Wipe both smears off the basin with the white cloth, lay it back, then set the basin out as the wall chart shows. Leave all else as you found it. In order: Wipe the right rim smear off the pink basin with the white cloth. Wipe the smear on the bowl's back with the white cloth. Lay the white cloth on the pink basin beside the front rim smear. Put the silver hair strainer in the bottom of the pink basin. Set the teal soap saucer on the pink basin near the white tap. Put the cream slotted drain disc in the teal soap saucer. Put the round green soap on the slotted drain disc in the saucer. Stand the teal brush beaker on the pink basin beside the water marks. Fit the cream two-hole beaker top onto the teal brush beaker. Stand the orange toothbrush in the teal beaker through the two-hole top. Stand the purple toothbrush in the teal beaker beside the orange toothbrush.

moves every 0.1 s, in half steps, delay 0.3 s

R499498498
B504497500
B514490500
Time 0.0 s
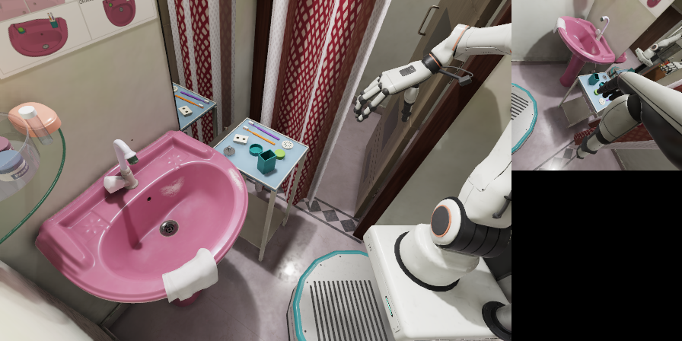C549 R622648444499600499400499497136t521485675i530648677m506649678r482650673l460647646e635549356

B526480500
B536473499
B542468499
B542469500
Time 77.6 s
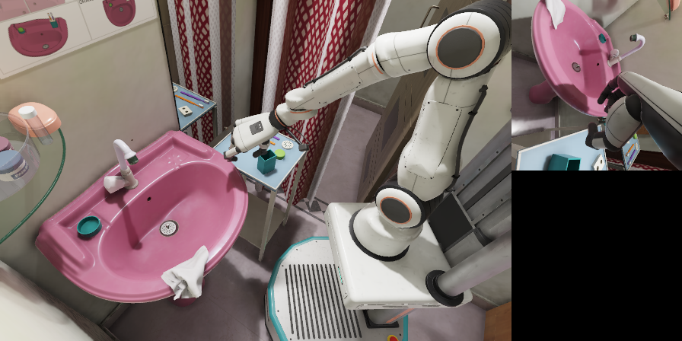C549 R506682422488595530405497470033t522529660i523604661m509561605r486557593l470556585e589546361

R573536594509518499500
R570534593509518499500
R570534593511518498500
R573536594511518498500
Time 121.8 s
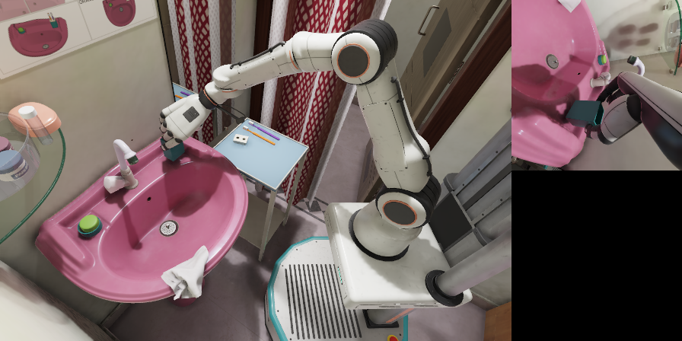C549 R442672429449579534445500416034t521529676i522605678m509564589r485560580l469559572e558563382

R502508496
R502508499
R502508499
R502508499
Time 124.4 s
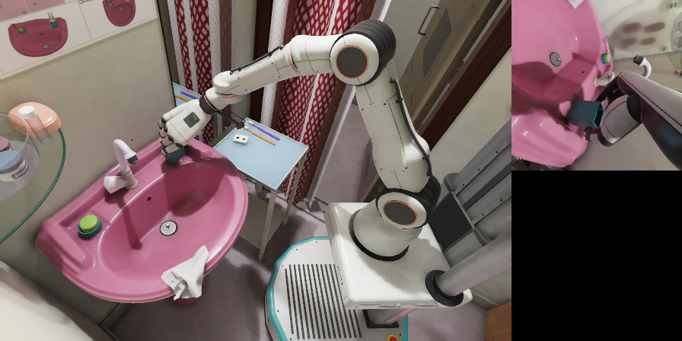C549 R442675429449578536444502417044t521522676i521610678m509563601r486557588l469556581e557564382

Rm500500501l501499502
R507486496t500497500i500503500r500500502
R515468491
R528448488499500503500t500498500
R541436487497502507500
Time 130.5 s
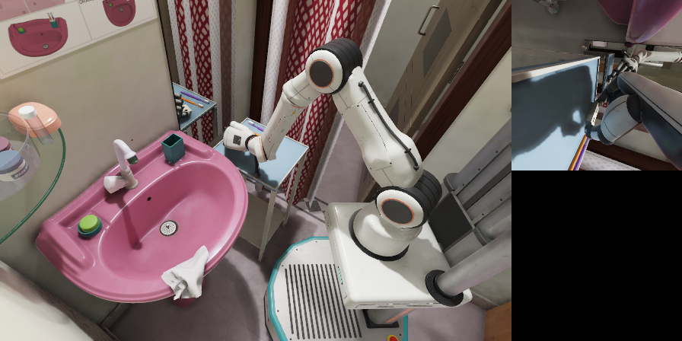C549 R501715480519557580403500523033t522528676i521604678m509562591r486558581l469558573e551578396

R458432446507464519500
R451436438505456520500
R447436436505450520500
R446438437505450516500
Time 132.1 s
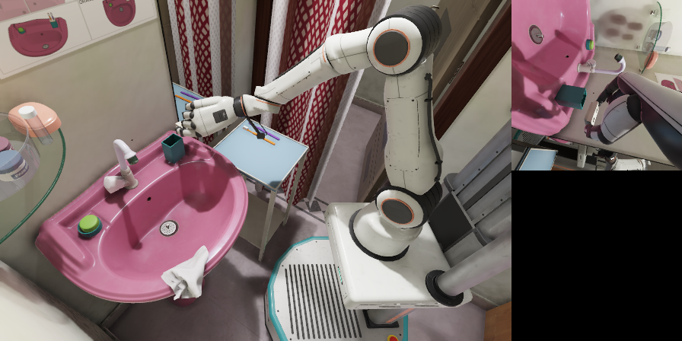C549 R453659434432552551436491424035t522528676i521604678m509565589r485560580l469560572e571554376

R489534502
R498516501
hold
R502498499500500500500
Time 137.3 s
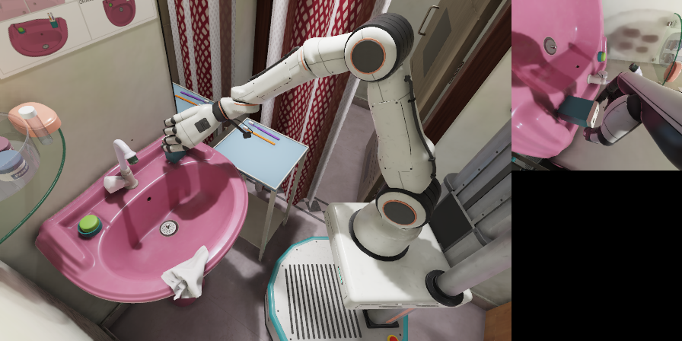C549 R444670429434559546445502417044t521522677i521611678m509562605r486558591l470556584e562559379

R528452481
R517472490
hold
hold
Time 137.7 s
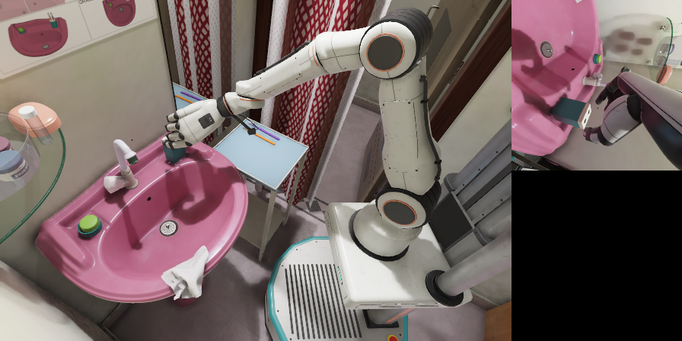C549 R448662426433559546445502417044t521522677i521611678m509562605r486557594l470556584e569555374

hold
Ri500501500
Rt500494501i500508501
Rt500482502i500519502
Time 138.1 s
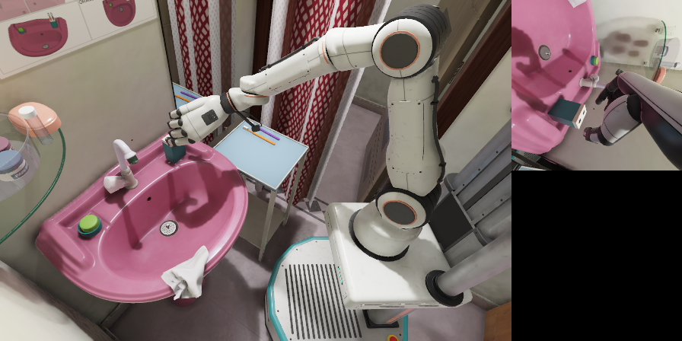C549 R450659424434559546444502417044t521522677i521611678m509562605r486557594l470556584e571553372

Rt500475501i500529499
Rt500475498i500526497
Rt500481497i500516497
hold
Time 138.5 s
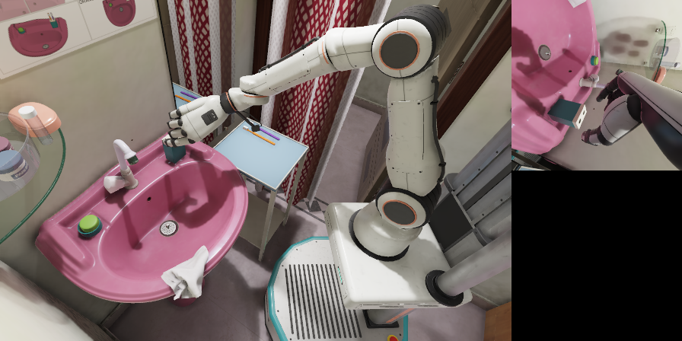C549 R450659424434559546445502417065t521508679i521627680m509562605r486557594l470556584e571553372

hold
hold
hold
hold
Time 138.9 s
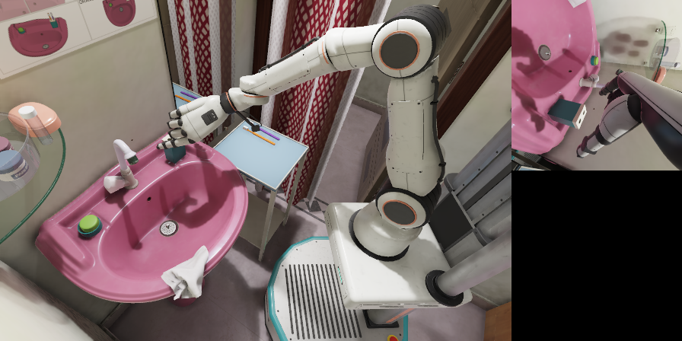C549 R450659424434559546445502417098t521485675i521647677m509562605r486557594l470556584e571553372

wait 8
R509500506495508508500t500508501i500496501
R518504515491516517500t500514501i500490501
R525506522489522525500t500515501i500489501
R529508529488528531500t500512500i500490499
R535510535487532533500t500512500i500490499
R537512538487536536500t500513500i500489500
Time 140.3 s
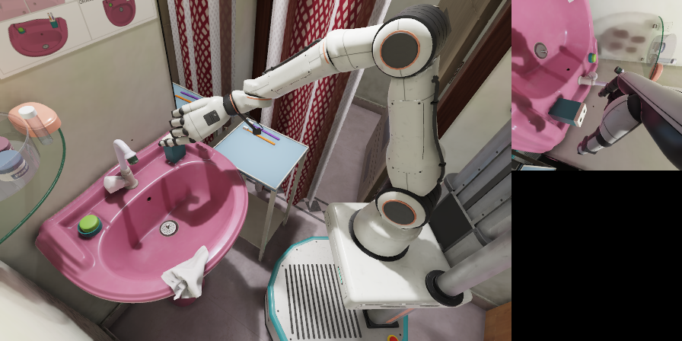C549 R452659426433557548440496420087t522493677i521640679m509562605r486557594l470556584e572553373

R538512540487540536500t500512500i500487500
R537514538487542536500t500510499i500487499
R537514538488544535500t500509495i500488492
R535514539490546534500t500509489i501488483
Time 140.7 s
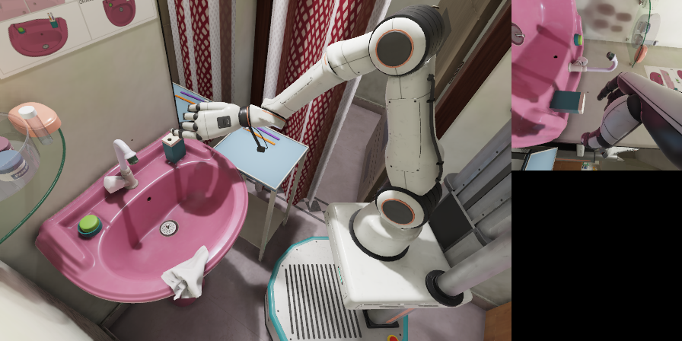C549 R459660433433547558427472438062t521510677i521625678m509562605r486557594l470556584e571554376

R535516539489548532500t501509483i502489481
R534518538489550532500t500503491i502490488
R533520539490550530500t501504490i502490496
R533522539489552528500t501509494i501490500
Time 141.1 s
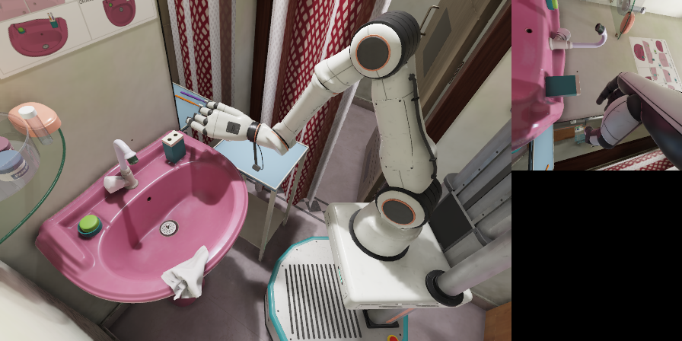C549 R467663443443538573422447466038t522525671i522606668m509562605r486557594l470556584e564559381

R534522540488554526500t502512495i501495500
R534526540484554524500t501509499i500495500
R532528541483556522500t501505500i500497500
R532528541482556520500t500501500
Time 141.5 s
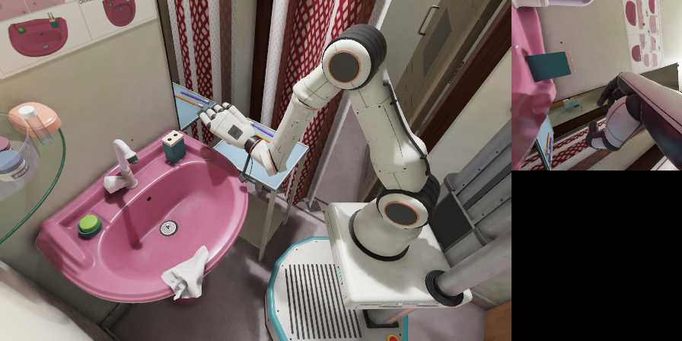C549 R475667452464536586430428500023t523533656i524592657m509562605r486557594l470556584e552567381

R532530541479554520500t500502500
R534532545476554519500t500503500
R534532545474552518500t500500499i500498499
R534532545471550518500t501503498i501495498m500500498r500500498l500500499
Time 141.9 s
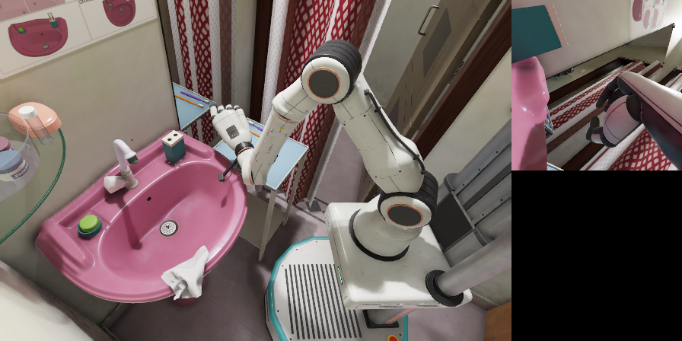C549 R484673462492544589450421535012t524542655i525589657m509562605r486557594l470556584e543573378

R537532545468548517500t500500499i500499499m500500501r499500500l500500501
R539532549466548518500t500504499i500497499m500500499r500500498l500500499
R538532552464546517500t500501501i500502501m500500501r500500501l500500501
R537532550462544518500
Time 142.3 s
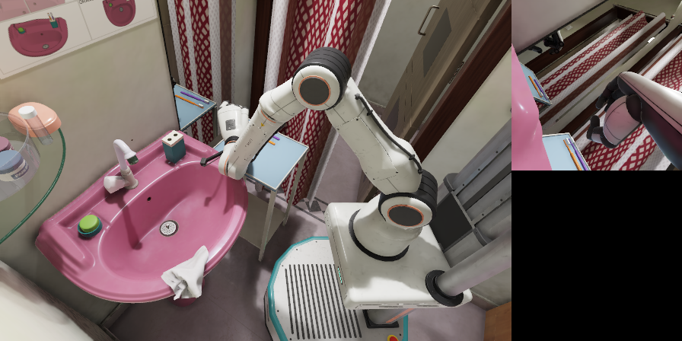C549 R493682471517561577481425564009t524544654i525587656m509562604r486557594l470556584e539577378

R540532551460542519500
R543532551459538520500l501500500
R544532553458536523500
R545534552456534524500
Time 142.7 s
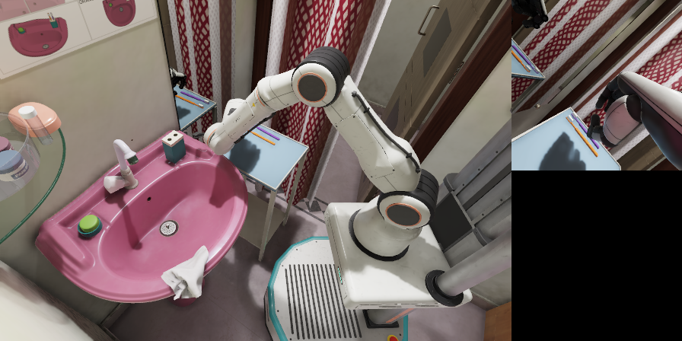C549 R502691481530582549516445582007t524546654i525587656m509562605r486557594l469555585e541579384

R545540547458530523500
R540546543462526523500
R531552532472520519500
R519554516484510512500
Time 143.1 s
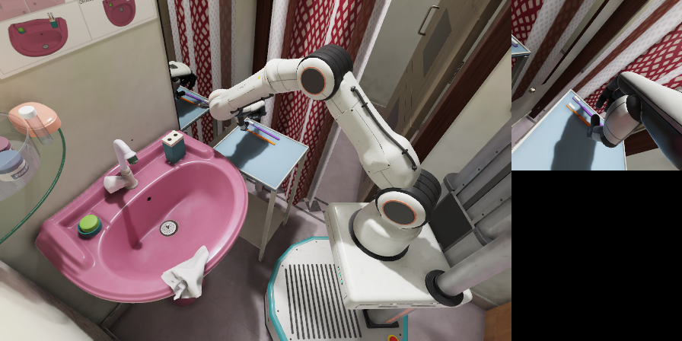C549 R511700490524596512546478586008t524546654i525588657m509562605r486557594l470555585e546583396

R509544504494504506500
R503520501
hold
R502496499
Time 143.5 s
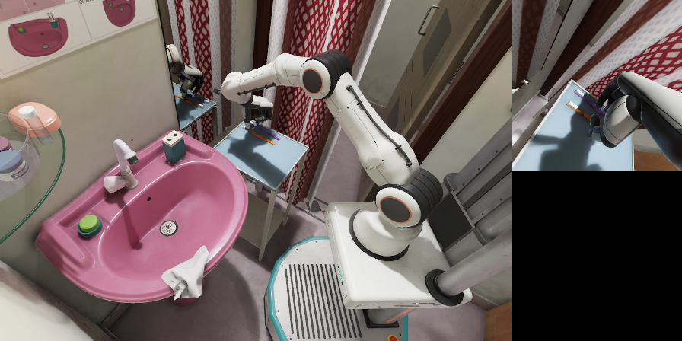C549 R516712496511599488560503580008t525546654i525588657m509562605r486557594l470555585e550591407

hold
hold
R501498497
R501502497
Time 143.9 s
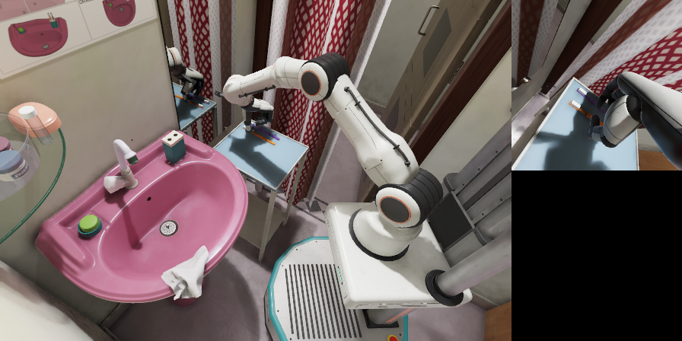C549 R517714496510599487561504579008t525546654i525588657m509562605r486557594l470555585e550593408

R502508496
R501510495500498500500
R501508495
R500508496
R501508497500498500500
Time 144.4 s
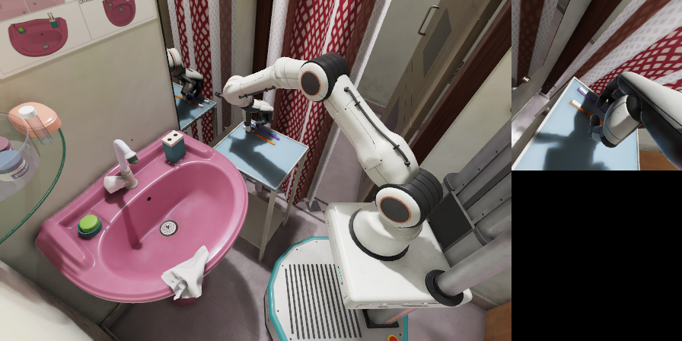C549 R517715496510599488561504579008t525546654i525588657m509562605r486557594l470555585e550593408

R501508497
R502508496
R501510495
R501510497502500499500
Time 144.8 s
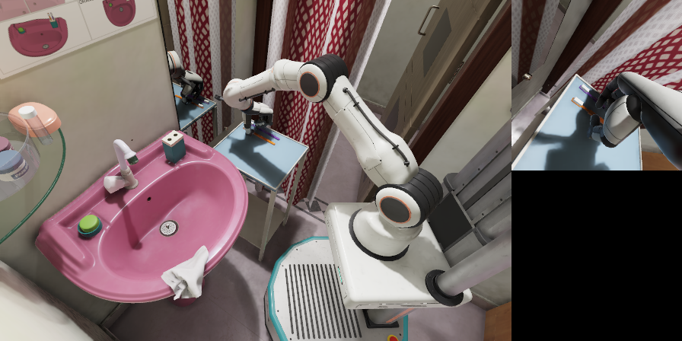C549 R517718495510599488559504580008t525546654i525588657m509562605r486557594l470555585e549594408

R501510497
R502508499
R502508499
R502498499
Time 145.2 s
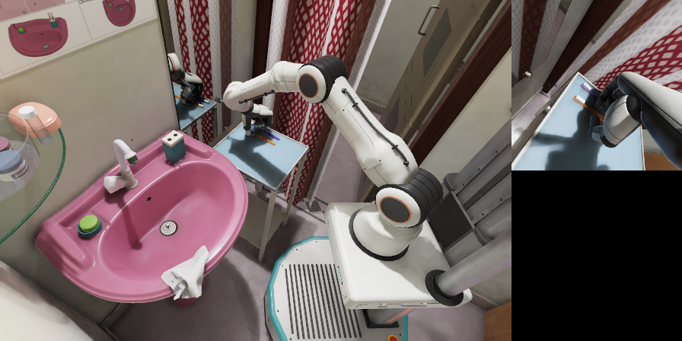C549 R517720495511599488559503581008t525546654i525588657m509562605r486557594l470555585e549595409

hold
Ri499500500
hold
hold
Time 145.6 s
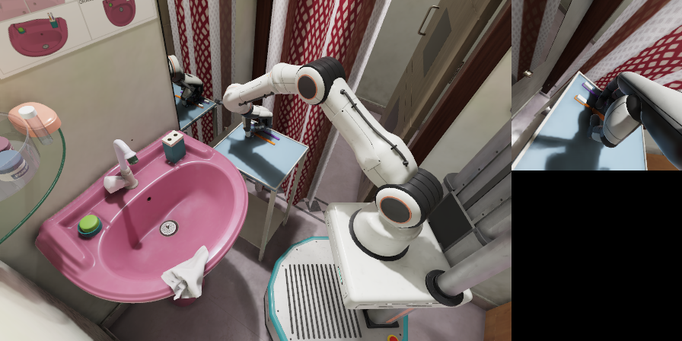C549 R517721495511599489559503581007t525546654i525587656m509562605r486557594l470555585e548596409

hold
Rt500501500i500499500
R502500499t500505500i501495500
hold
Rt500504500i501495500
R501502497t500503500i500495500
Ri500495500
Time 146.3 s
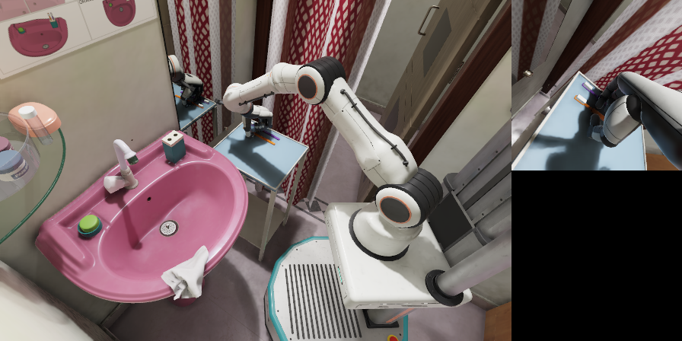C549 R517721495511599488559503581005t525548654i525586657m509562605r486557594l470555585e548596409

Rt500503500i501495500
Rt500503500i501495500
Rt500500499i500499499
Rt500503498i500497498m500500498r500501497l500500498
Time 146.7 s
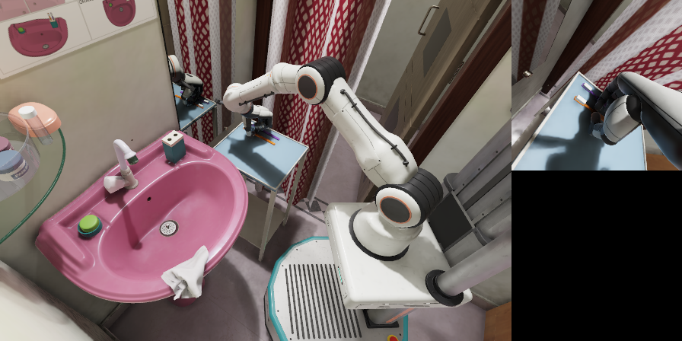C549 R517721495511599489559503581000t525552655i526580657m509562605r486557594l470555585e548596409

Rm500500496r500500496l500500496
Rt501504498i501496498m500500495r500500496
Rt501505498m500500495r500500496l501501496
Rt501506498i501495498m500500496r500500496l501501496
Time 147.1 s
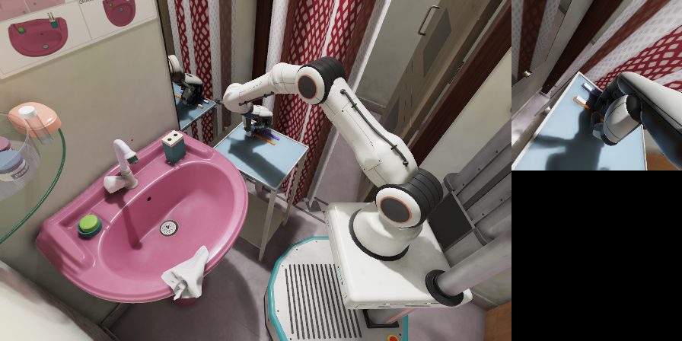C549 R517721495511599489559503581000t524552654i526578656m509562604r486557593l470556584e548596409

R501500497m500500496r500501496
R501484497t501507497i501494497m500500496r500501496l500501497
R502464499i501493497m500500496l500501497
R502438499t501508496i501492496m500501496r499501497l500501497
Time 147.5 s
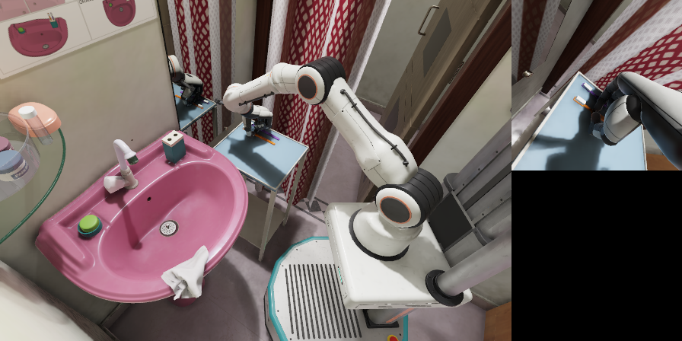C549 R517721495511599489559503581000t525552654i526578657m509562598r486557587l470556579e548596409

R501422497
R495404491507500500500m500501497r500501497l500501498
R487396482519502500500
R472410465537504499500m500501498r500502498l500501499
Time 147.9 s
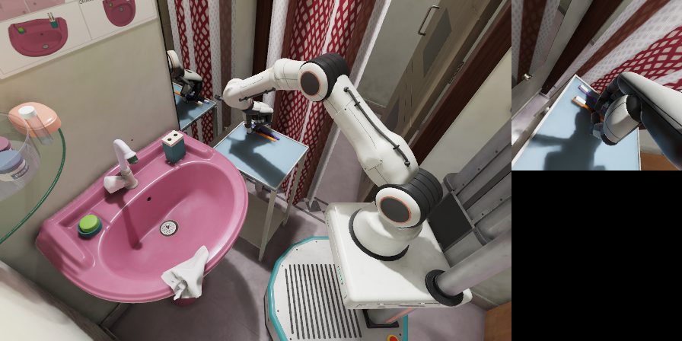C549 R517715495511599489559503581000t525552655i526578657m509562593r486558583l469558575e550592407

R464436452551506499500
R458454446556504504500
R456460447558500507500
R458464446557494512500
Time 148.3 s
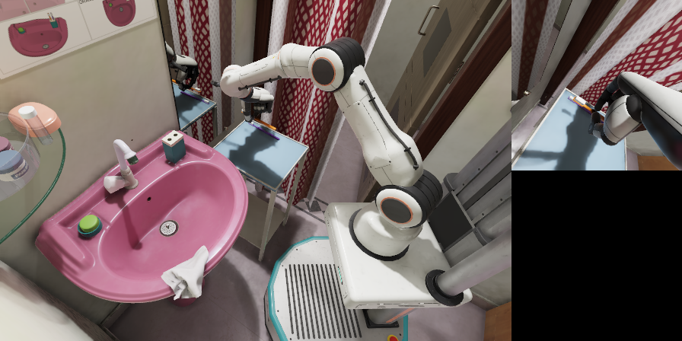C549 R514695492510599503560491579000t524552655i526578657m509563589r486559580l469559573e552578398

R458466446554490516500
R462464448552486520500
R462466448550480521500
R463466450546474526500
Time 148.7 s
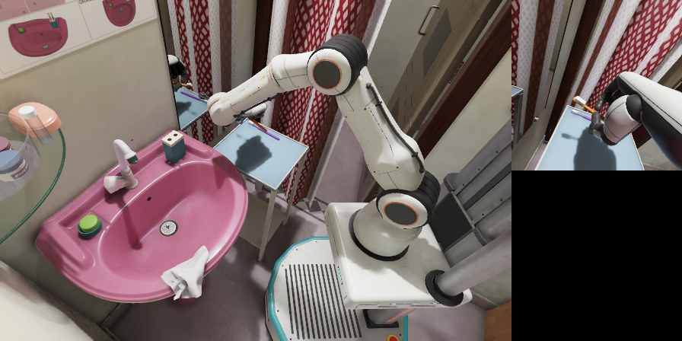C549 R504685483505590544562463569000t524552655i526578657m509564589r486560580l469559573e548572385

R461464451543470528500
R463464455538466531500
R464464456533462531500
R462464457526456531500
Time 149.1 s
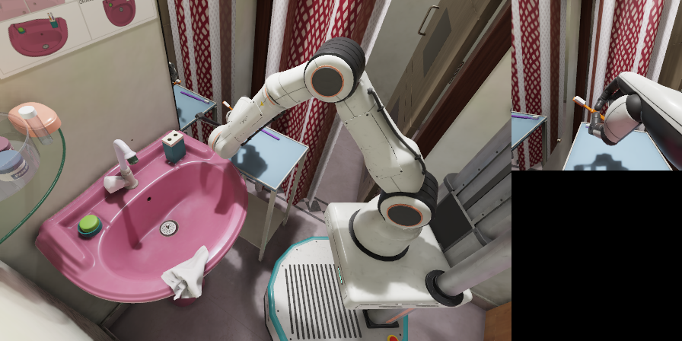C549 R495676474484567572560448561000t524552655i526578657m509564589r486560580l469559573e544571377

R462462457521452531500
R465460461514450531500
R463462462508448528500
R462460464501446525500
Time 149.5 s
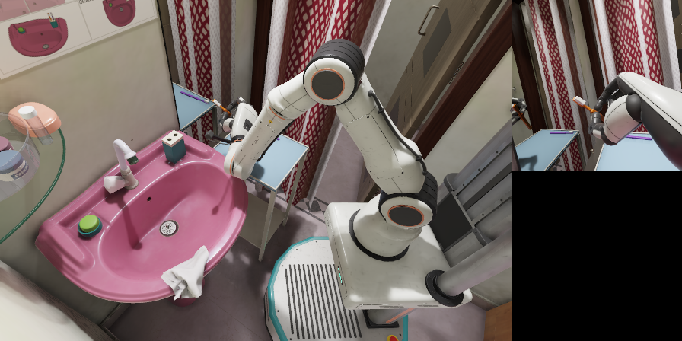C549 R485667465451541577555446564000t524552655i526578657m509564589r486560580l469559573e544570375

R462458464496444524500
R460456466490444518500
R459454467485444514500
R458452465478444511500
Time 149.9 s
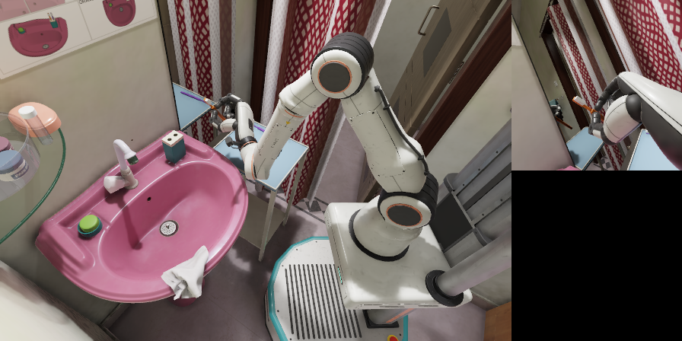C549 R474658456419523554539451578000t524552655i526578657m509564589r486560580l469559573e548568378

R458452465474446504500
R456450466470448497500
R457452468470452493500
R457454468468458486500
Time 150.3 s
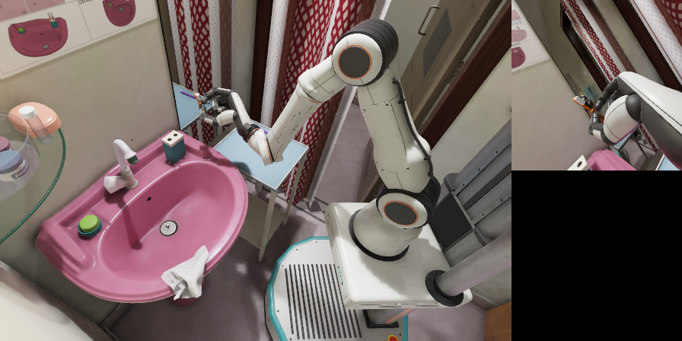C549 R463648447402515516509464593000t524552655i526578657m509564589r486560580l469559573e559562380

R457456468468464482500
R455464469470468481500
R453480468471472480500
R456500470481480484500
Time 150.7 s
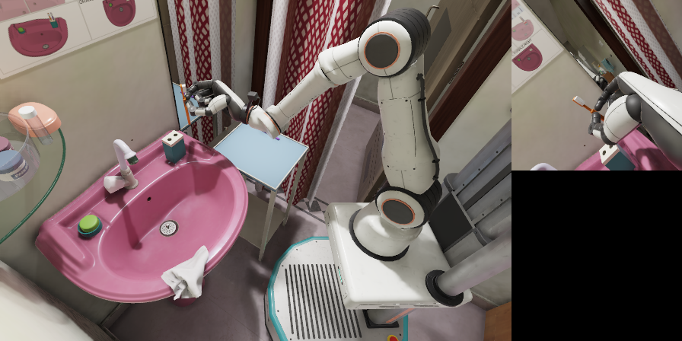C549 R453638437404516477475487596000t524552655i526578657m509564589r486560580l469559573e569556378

R465520477492490491500
R478524487
R492512495
Rt501508497i501493497r499501499
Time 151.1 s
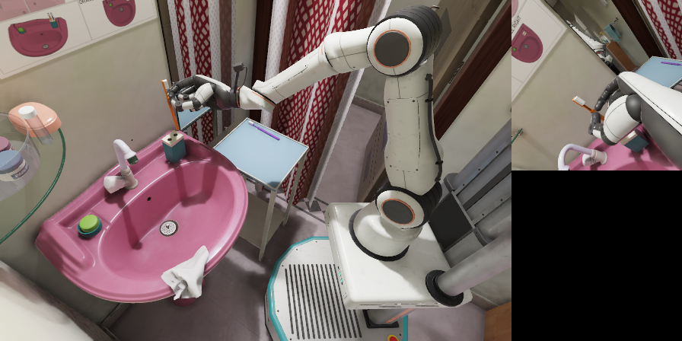C549 R443634429413519454456511589000t524552655i526578657m509564589r486560580l469559573e570555376

Rt501505498i501495498
Rt501504498i501497498m500500501r500501500
R499500498m500499502r500500501l501499501
R496504498m500499503r500500502l501499502
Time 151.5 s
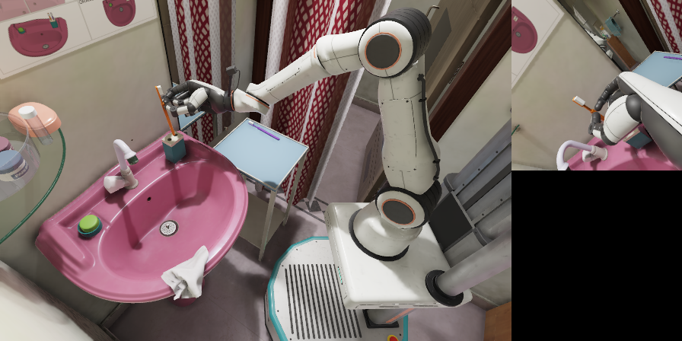C549 R440638428414520453455512588000t524552655i526578657m509564589r486560580l469559573e568556377

R496506498r500499502
R496506498
R496506498
R496506498
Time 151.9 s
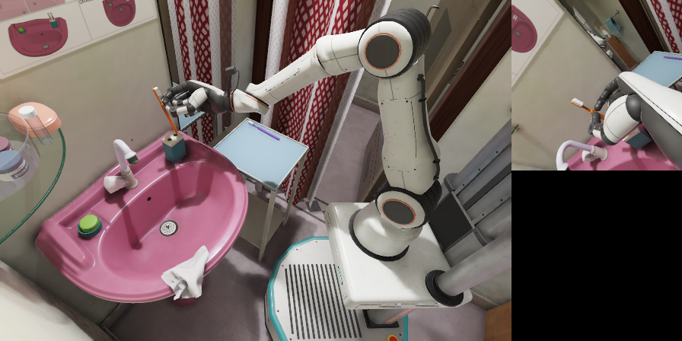C549 R440638428414520453455512588000t525553655i526578657m509563591r486560581l469559574e567556377

R498506497
R498506497
R496506498
R496506500
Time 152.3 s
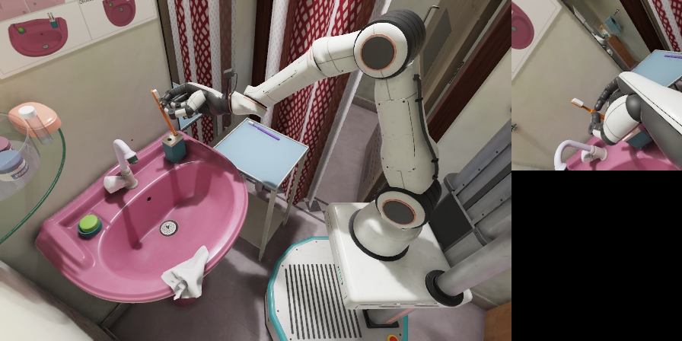C549 R438640427414520453455512588000t525553655i526578657m509563592r486560582l469558574e566557378

R497506502
R497504502
R495502503
R495504503
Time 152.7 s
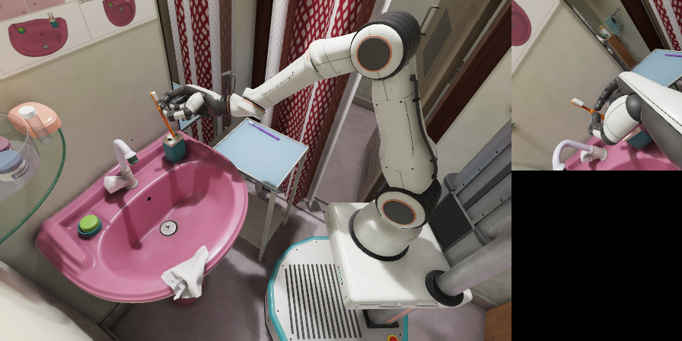C549 R437642427414520453455512588000t525553655i526578657m509563592r486560582l469558574e565558379

R497506502
R497504502
R497504502
R498506501
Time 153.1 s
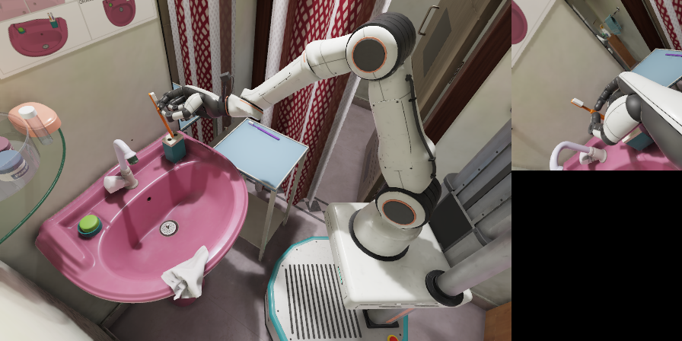C549 R436643428414520453455512588000t525553655i526578657m509563592r486560582l469558574e563559380

R502508499i500496498
R503508498
R502496499t500505498m500500499r500501499l501500499
R502492499m500501498r500501498l500501499
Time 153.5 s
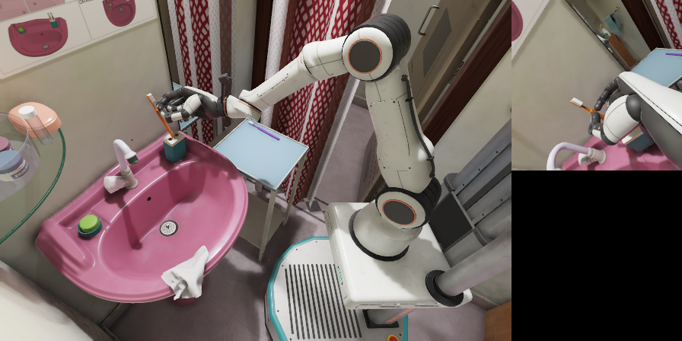C549 R435645428414520453455512588000t525552655i526578657m509563592r486560582l469558574e562560381

hold
Rl500501499
hold
hold
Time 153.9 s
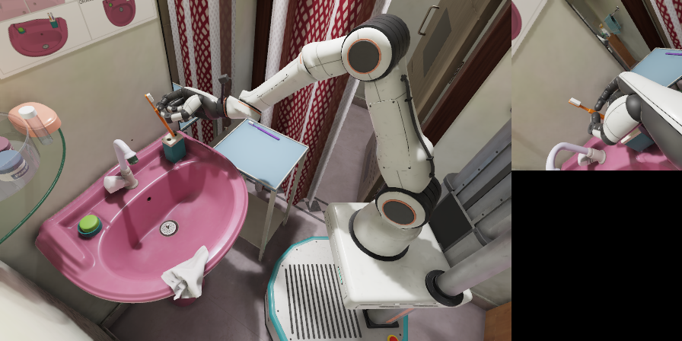C549 R435645428414520453455512588000t525552655i526578657m509563591r486560581l469559574e562560381

R502492499t500504498l501499500
R503490498498500501500m500499501r500500501l501499501
R510486497495502508500m500499502
R516486495491502517500l501500501
R519490493490502522500
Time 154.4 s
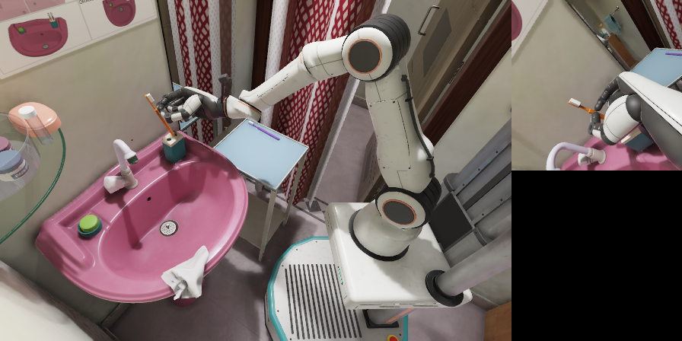C549 R435644428414520453455512588000t525552655i526578657m509564590r486561580l469559573e562560381

R521498492489502525500t501505497m500501500
R519502493489502525500t501506497i501495498m500501499r499500499l500500499
R517506494489502521500t501507497i501494497m500501498
R512506497493500516500i501493497r500501498
